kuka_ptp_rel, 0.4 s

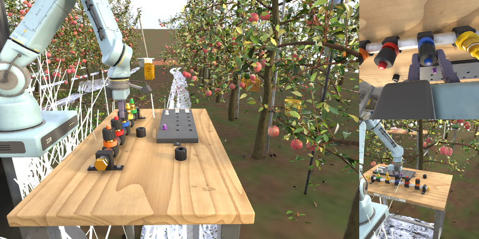R joints -25 33 -42 127 30 40 118, 452 -54 942, 0 0 -100, -8 100 0, 32. Torso joints 546. Camera 638 -800 1155, 1 95 -30, 100 -1 0

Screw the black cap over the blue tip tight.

PTP_REL {A1 -0.15, A2 0.08, A3 -0.15, A4 -0.01, A5 0.09, A6 0.11, A7 0.66}
GRIP(43.6)
